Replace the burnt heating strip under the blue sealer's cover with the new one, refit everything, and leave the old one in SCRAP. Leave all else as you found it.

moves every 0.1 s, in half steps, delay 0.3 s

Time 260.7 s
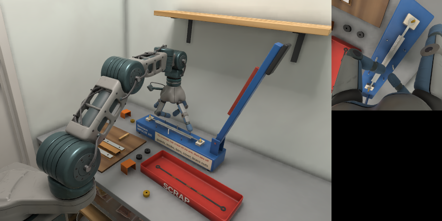C526 R517618470501600499583499557014t500483628i624500638m500517628r377500638e477552411

Rt500459530i481500513m500545531r518500513
Rt500435523i474500516m500563525r525500516
Rt500443509i477500513m500556511r522500513
Ri486500507m500538499r514500507
Rt500488497
Rt500497499
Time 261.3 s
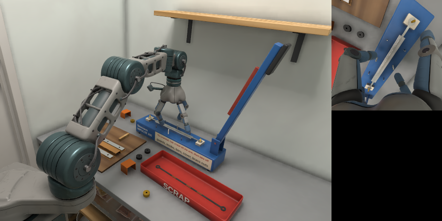C526 R517618470501600499582499557119t500428660i603500653m500566660r396500653e477552411

hold
R498500504500498500500t500511500i488500500m500489500r512500500
R492500509500494500500r512500500
R483498514500490500500t500510499i489500499m500490499r511500499e494508506
R475498521500484500500t500510499i489500499m500490499r511500499e490508510
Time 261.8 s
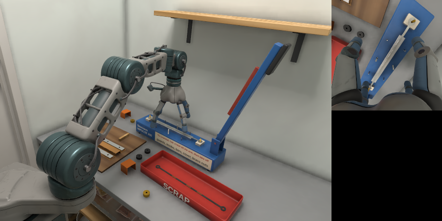C526 R517618470501600499582499557160t500407658i593500657m500592658r407500657e477552411

R469498527501480502500t500511500i488500500m500490500r512500500e492502514
R462498535501476502500t500512500i487500500m500489500r513500500e488498519
R460498534500476500500t500512500i487500500m500489500r513500500e482502522
R460500534500476500500t500512500i488500500m500489500r512500500
R460500534500474500500t500512500i488500500m500489500r512500500
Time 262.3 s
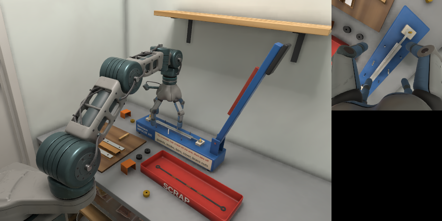C526 R511617476501600499574500567127t500428657i573500657m500574658r427500657e474553414

R461500536500474500500t500512500i488500500m500489500r512500500
R461500536500474500500t500512500i488500500m500489500r512500500
R460500534501474502500t500512500i488500500m500488500r512500500
R460500534501474502500t500512500i488500500m500488500r512500500
R460500534500474500500t500512500i488500500m500488500r512500500
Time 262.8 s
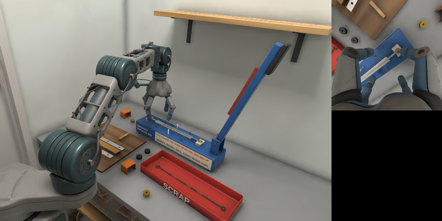C526 R500617485501600499556500583092t500447658i555500657m500558658r445500657e469553421

R461502536500474500500t500512500i488500500m500487500r512500500
R460506534500474500500t500512500i488500500m500487500r512500500
R461514533500476500500t500511500i488500500m500487500r512500500
R460520534500476500500t500506500i489500500m500487500r511500500
R459524537500474500500t500504500i495500500m500494500r505500500
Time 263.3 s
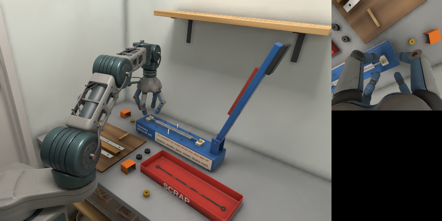C526 R489618495501600500534500594054t500466658i537500658m500540658r463500657e465555428

R461526536501474502500m500498499
R460528534501474502500t500506498i493500497m500493497r507500497
R461534533500474500500t500500499i498500500m500497500r502500500
R463540532502478499500t500499500e483528526
R469546527502482499500t500497501i502500501m500501501
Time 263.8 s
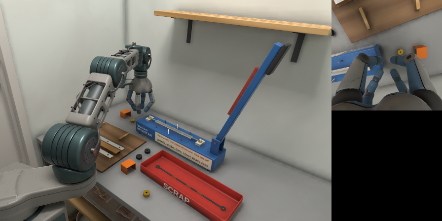C526 R478624504500600500510500599032t500476658i526500657m500527657r474500657e460559435

R481542515501486502500
R487532510501492502500
R494520506500496500500
R497508502
hold
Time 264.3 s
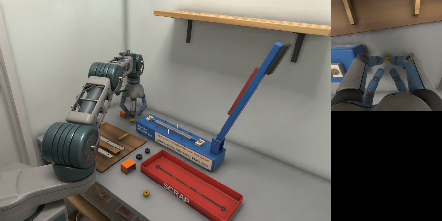C526 R471634511500600500493500600030t500476657i524500657m500524657r476500657e457565441

hold
hold
hold
R500512500
R499524498
R499532498
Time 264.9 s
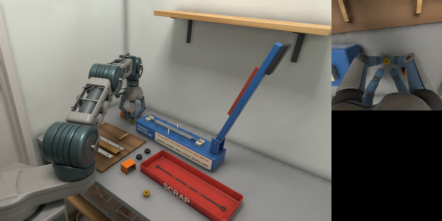C526 R470636512500600500491500600030t500475657i525500657m500525657r476500657e457566441

R500530500
R500518500
hold
hold
hold
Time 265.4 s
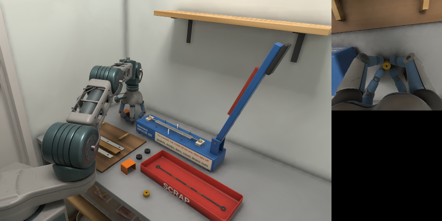C526 R470643512500600500492500600030t500475657i525500657m500525657r476500657e457568442

Rt500506500i494500500m500494500r506500500
Rt500512500i488500500m500488500r512500500
Rt500511500
Rt500502499i496500498m500495498r505500498
Rt500504496i492500494m500491494r509500494
Rt500506495i489500493m500488493r511500493
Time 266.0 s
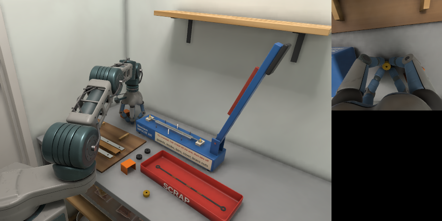C526 R470643512500600500492500600017t500482658i519500658m500519658r482500658e457568441

Ri490500494m500489494
hold
Ri491500495
Rm500490495
hold
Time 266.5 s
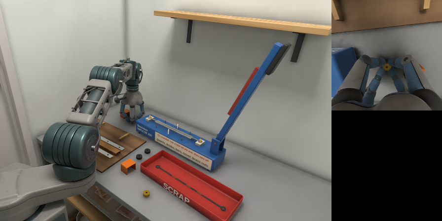C526 R470643512500600500492500600016t500482657i518500657m500518657r482500657e457568441

R502496499
R503480498500494500500
R508462493500482500500
R520452482502450499500
R533448470500420500500e518482471
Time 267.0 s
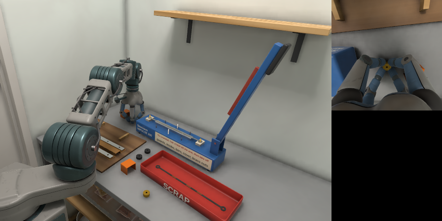C526 R470641511500600500490500599016t500482657i518500656m500518657r482500657e457567441

R539448464500404500500e522482469
R540452466500398500500e522486469
R539458464500396500500
R541460463500396500500
R541462463498396501500
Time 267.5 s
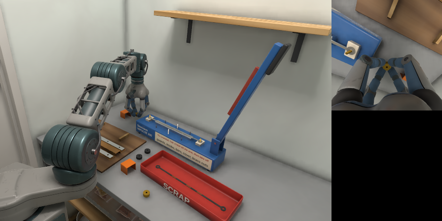C526 R478628504500600501428500569016t500482657i518500656m500518657r483500657e461562434

R540466466499396498500e513476474
R540476466499400498500e511480475
R534482467500410500500e516490475
R526494476500434500500e512498481
R515500487500460500500
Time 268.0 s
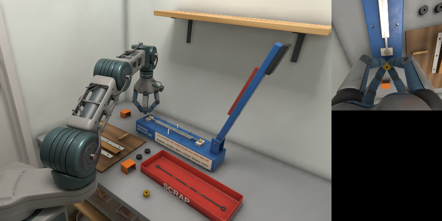C526 R489618494500600500402500480016t500482657i518500656m500518657r483500657e466557426

R506500494500482500500
hold
hold
hold
R498504501
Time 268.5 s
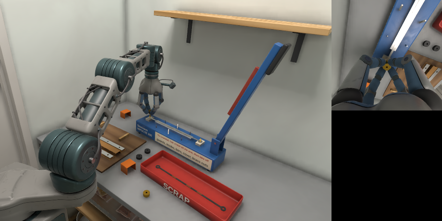C526 R493618491500600500414500448016t500482657i518500656m500518657r483500657e469556423

R498510501i491500496m500489494
R500512500
R500510500
R500510500
R500512500
R502512499
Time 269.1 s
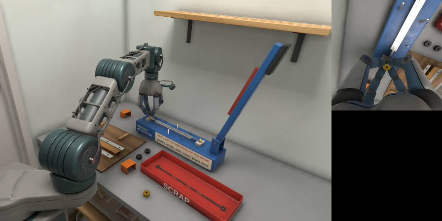C526 R493620491500600500414500448016t500482657i518500656m500518657r483500657e469557423

R502510499
R500506500
hold
hold
R500500500500544500500
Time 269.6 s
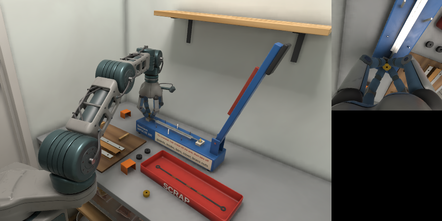C526 R493623491500600500414500449016t500482657i518500657m500518657r483500657e469558423

R500500500500590500500e499498503
R500500500500608500500
R500500500500610500500
R500500500500610500500e499498503
R500500500498608501500
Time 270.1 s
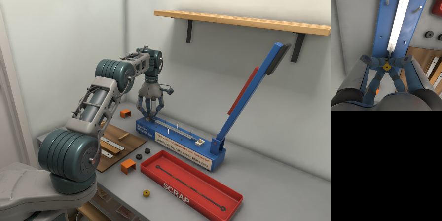C526 R493623491500600500401500488016t500482657i518500657m500518657r483500657e468557423

R500500500500608500500
R501500502500610500500
R500498500500610500500
R501500502500610500500e499498503
R500498500500610500500
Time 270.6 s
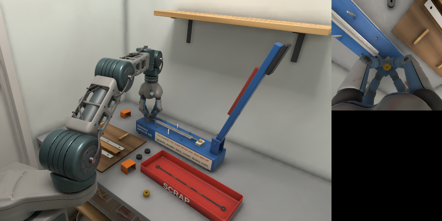C526 R493623491500600500438500578016t500482657i518500657m500518657r483500657e468555423

R500498500500608500500
R501500502500608500500
R501498502500610500500t500505498i491499496m501490495r511499494
R501498502501610502500e503498498
R501500502502610499500
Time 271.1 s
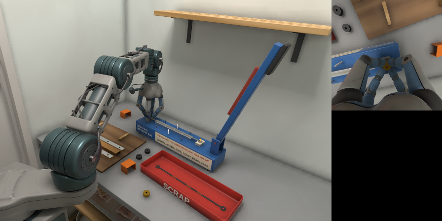C526 R493623491500600500534500594016t500482657i518500657m500518657r483500657e467554424

R501498502502610499500i492499496m501490495r511499494
R499498503500610500500i491499496m501490495r511499494e501498502
R501498502500608500500i492499496m501490495r511499494
R501498502502608499500i492499496m501490495r511499494
R501498502502610499500i492499496m501490495r511499494
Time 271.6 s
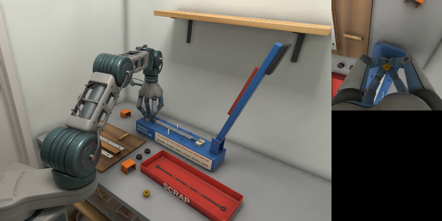C526 R493623491500600500598500520017t500482657i518500656m500518657r482500657e467553424

R501498502500610500500i492499496m501490495r511499494
R501498502500610500500i492499496m501490495r511499494e500500500
R501498502502610499500i492499496m501490495r511499494
R501498502502610499500i492499497m501490495r511499495
R501498502500602500500i492499497m501490495r511499495
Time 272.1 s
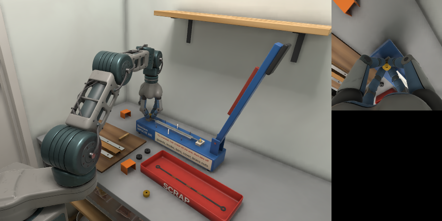C526 R493623491500600500569500427017t500482657i518500656m500518657r482500657e467551424

R501498502500564500500i492499497m501489495r511499495
R501498502500524500500i492498496m501489495r511499495
Ri491498496m501489495r511499495
Ri491498496m501489495r511498495
Rt500504498i494499497m501492496r508499496
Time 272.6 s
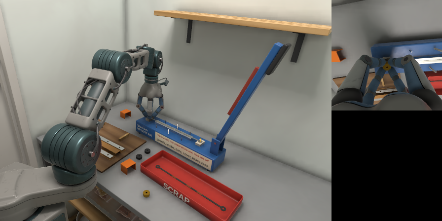C526 R493623491500600500496500400017t500482657i518500657m500518657r482500657e466550424

Rt500501499i498500499m500497499r503500499
Rt500499500i501500500m500501500r499500500
Rt500497500i503500500m500503500r497500500
Rt500497500i503500500m500503500r497500500
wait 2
Rt500498500i501500500m500501500r499500500
Ri501500500r499500500
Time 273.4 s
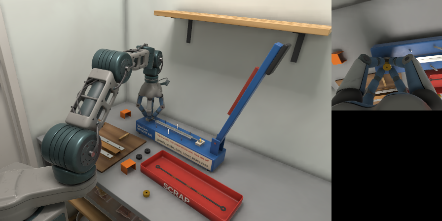C526 R493623491500600500496500400026t500478657i522500657m500522657r478500657e466550425

Ri501500500m500501500r498500500
hold
R499494498i501500500
R499488498500494500500t500500501
R500490500500466500500
R500496500500434500500
R500500500500410500500e503510498
R500500500500398500500
R500500500500394500500
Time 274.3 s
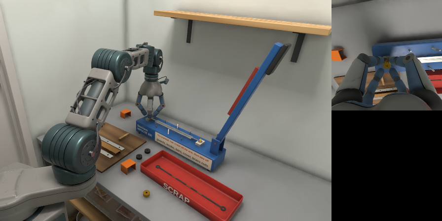C526 R493621491500600500513500401027t500477658i523500657m500523657r476500657e466549424

R500500500500394500500
R500500500500394500500
R500500500500394500500e503510498
R500500500500394500500
R500500500500394500500
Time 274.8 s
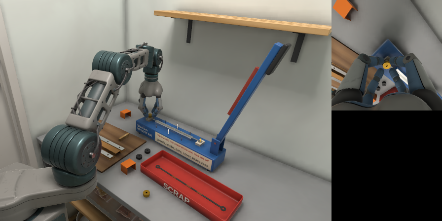C526 R493621491500600500588500453027t500477658i523500657m500523657r476500657e467551424

R500500500500394500500
R498500501500392500500e503510498
R500500500500392500500
R501500497500394500500
R500500500500394500500
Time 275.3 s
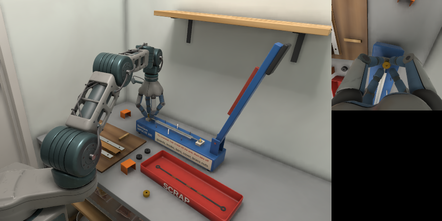C526 R493621491500600500588500548027t500477658i523500657m500523657r476500657e467553423

R500500500500394500500
R500500500500394500500
R500500500499394498500e498512501
R500500500499394498500
R500500500500394500500
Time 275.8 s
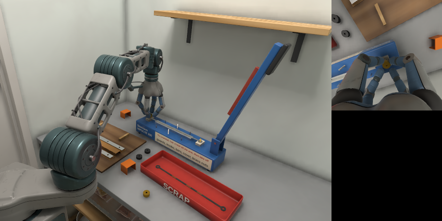C526 R493621491500600501508499600027t500477658i523500657m500523657r476500657e468554423

R500500500500394500500
R500500500500394500500e502508499
R498500501500394500500
R500500500500394500500
R500500500500392500500
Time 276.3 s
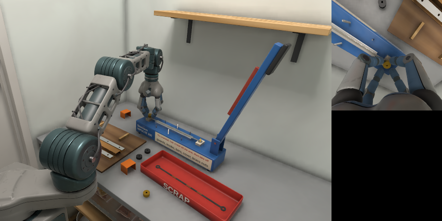C526 R493621491500600500421500561027t500477658i523500657m500523657r476500657e468556423

R500500500500396500500
R500500500500410500500
R500500500500428500500
R500500500502458499500
hold
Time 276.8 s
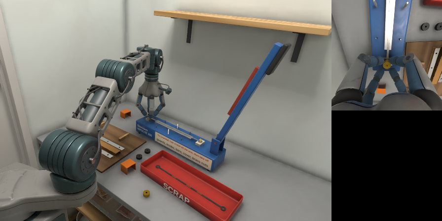C526 R493621491500600500405500469027t500477658i523500657m500523657r476500657e469558423

hold
hold
Rt500507500i495500500m500494500r505500500
Rt500505500m500495500
Rt500506497i491500496m500491496r509500496
Rt500512493i482500490m500481490r519500490
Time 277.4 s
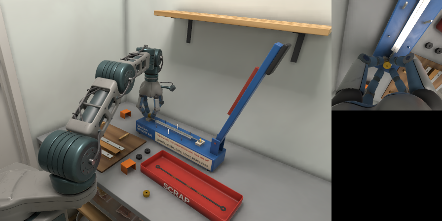C526 R493621491500600501416500446027t500477658i523500657m500523657r477500657e469558423

Ri483500491
Rt500504498i493500497m500492496r506500497
R500502500498508501500t500502500i493500498m500493497r506500498
R500502500498546501500t500503499i492500497m500491496r507500497
R500502500500586500500t500504498i491500495m500490495r508500496
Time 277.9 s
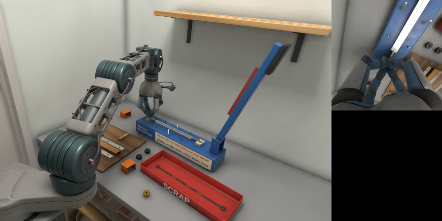C526 R493621491500600501416500446005t500488654i513500653m500512654r488500653e469558423

R500502500500606500500t500505497i490500494m500489494r509500495e499496498
R500502500500610500500i489500494m500488493r510500494
R500502500500612500500t500506497i488500493m500487493r511500494e499498503
R498502501500612500500t500507496i487500492m500486492r513500493
R498502501500610500500t500508496i486500492m500485491r514500492
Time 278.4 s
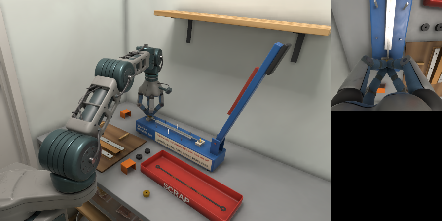C526 R493621491500600500400500506005t500488654i512500654m500512654r488500654e468556423

R498502501498610501500t500508495i485500491m500484490r515500491e499498503
R498502501498610501500t500509495i484500490m500483489r516500490
R498502501500610500500t500510494i483500489m500482488r517500489
R498502501500610500500i481500489m500481488r518500489e500498500
R499502503500608500500t500511493i480500487m500480487r519500488
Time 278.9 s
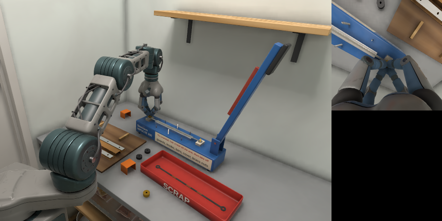C526 R493621491500600500454500589005t500488654i512500654m500512654r488500654e468555423

R499502503500608500500t500512493m500479486r520500487
R501502502500610500500
R501502502501610502500
R501502502501610502500e503496498
R499502503500610500500
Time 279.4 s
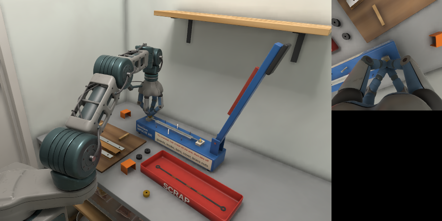C526 R493621491500600500551500586004t500488654i512500654m500512654r488500654e467553423

R499502503500610500500e500500500
R501502502500610500500
R501502502500610500500
R501502502500610500500
R501502502502610499500e499496498
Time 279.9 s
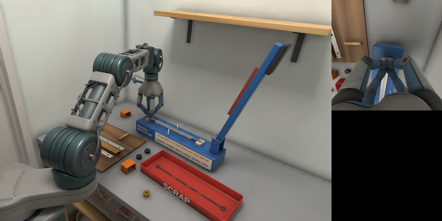C526 R493621491500600500600500501004t500488654i512500654m500512654r488500654e467552424

R501502502502610499500
R501502502500610500500
R501502502500610500500
R501502502500604500500
R501502502500566500500e500502500
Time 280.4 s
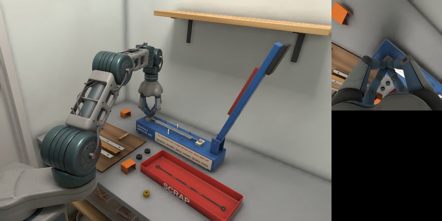C526 R493621491500600500553500415004t500488654i512500654m500512654r488500654e467550424

hold
hold
hold
Rt500510494i482500489m500481488r517500489
Rt500502498i492500495m500492495r507500496
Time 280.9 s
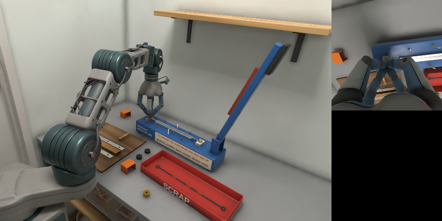C526 R493621491500600500496500400004t500488654i512500654m500512654r488500654e466550424

Rt500493502i505500501m500505501r494500502
Rt500490504i510500504m500510504r490500504
Ri511500504m500511504r489500504
R499502498500500500500i507500503m500512504r492500503
Ri502500501m500509503r497500501
Rm500502500
R500500500500476500500m500498500
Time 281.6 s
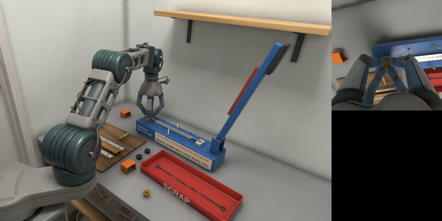C526 R493621491500600500496500400024t500479658i522500657m500522657r479500657e466550424

R501500502500432500500m500497499
R500500500500400500500
R500500500500392500500
R502500499500390500500e504512495
R502500499500390500500
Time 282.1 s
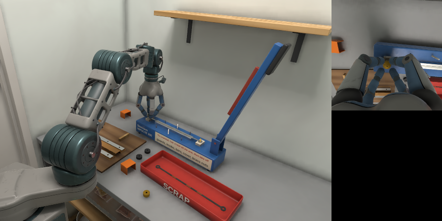C526 R493621491500600500538500407025t500479658i522500658m500523658r478500658e466550424

R502500499500390500500
R498500501500390500500
R498500501500390500500
R502500499500390500500e503510498
R502500499500390500500
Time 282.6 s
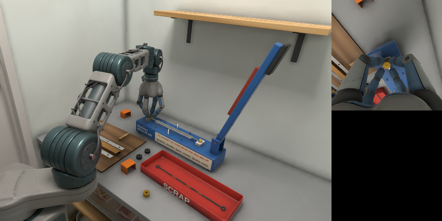C526 R493621491500600500599500484025t500479658i522500658m500523657r478500658e467552424

R500500500500390500500
R498498501500390500500
R500500500500390500500e504510500
R500500500500390500500
R500500500500390500500
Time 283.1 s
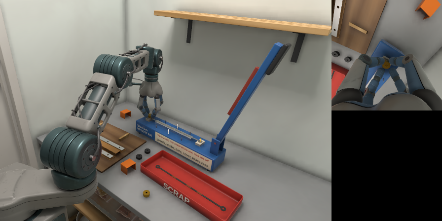C526 R493621491500600501565499576025t500479658i522500658m500523657r478500658e467553423

R498500501500390500500
R500500500499390498500
R500500500499390498500
R500500500500390500500e503506501
R500500500500392500500
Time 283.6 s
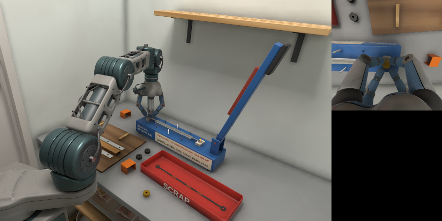C526 R493621491500600500469500595025t500479658i522500658m500523657r478500658e468555423

R501500497500392500500
R499500498500390500500
R498500501500390500500
R500500500500390500500
R500500500500390500500
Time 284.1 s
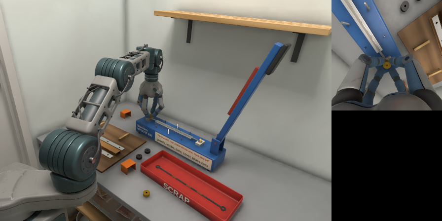C526 R493621491500600500403500523025t500479658i522500658m500523657r478500658e468556423

R500500500500414500500
R500500500500458500500
R500500500
hold
hold
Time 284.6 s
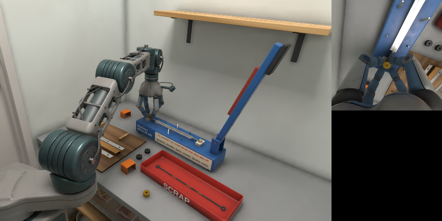C526 R493621491500600500416500446025t500479658i522500658m500523657r478500658e469557423

Rt500506500i494500500m500490500r505500500
hold
Rt500506500i494500500m500495500r505500500
Rt500501499i500500499m500501499r505500500
Rt500504498i497500498m500495498r502500499
Rt500508496i489500495m500487495r508500496
